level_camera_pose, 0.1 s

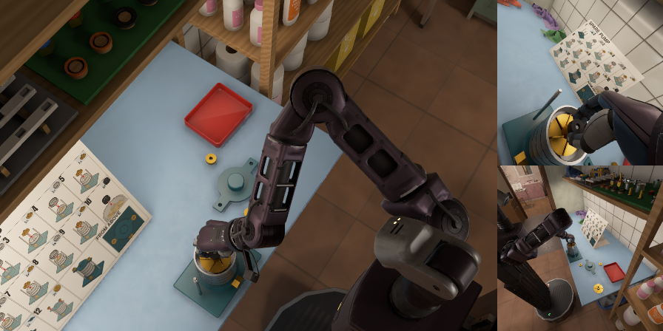R -65 1141 309, 1 100 0, -98 1 18, 20, tips 14 22 104, 20 55 105, 5 54 105, -8 34 53, -17 33 48. Base. Camera 1305, 1 91 41, 100 -1 0
R484785327501600500402501518020t500500500i500500500m500500500r500500500l500500500 B500500500

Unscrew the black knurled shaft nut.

R484785327501600500405501467004t499511497i499493498m500493498r500500498l500500498
